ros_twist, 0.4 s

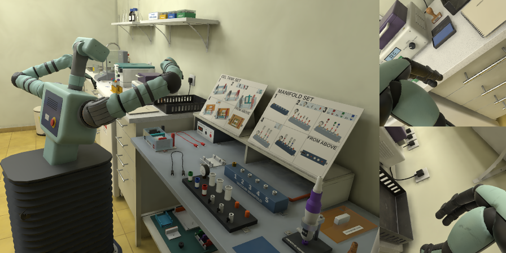R 679 -46 348, 58 7 -81, 62 61 49, 38, tips 12 14 104, 18 64 106, 4 65 106. L 327 456 246, 0 0 -100, -100 0 0, 81, tips 13 10 103, 18 -89 104, 3 -90 105. Base. Camera -368 -1247 596, 65 69 -32, 74 -68 5

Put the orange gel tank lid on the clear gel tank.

right_twist: {linear: {x: -0.074, y: -0.245, z: -0.065}, angular: {x: -0.49, y: 0.78, z: -0.77}}
right_gripper: {position: 0.038}
right_thumb: {thumb_x: 0.000, thumb_y: 0.000, thumb_z: 0.000}
right_index: {index_x: 0.000, index_y: 0.000, index_z: 0.000}
right_middle: {middle_x: 0.000, middle_y: 0.000, middle_z: 0.000}
left_twist: {linear: {x: -0.001, y: 0.000, z: 0.000}, angular: {x: 0.00, y: 0.00, z: 0.00}}
left_gripper: {position: 0.081}
left_thumb: {thumb_x: 0.000, thumb_y: 0.000, thumb_z: 0.000}
left_index: {index_x: 0.000, index_y: 0.000, index_z: 0.000}
left_middle: {middle_x: 0.000, middle_y: 0.000, middle_z: 0.000}
cmd_vel: {linear: {x: 0.000, y: 0.000}, angular: {z: 0.000}}
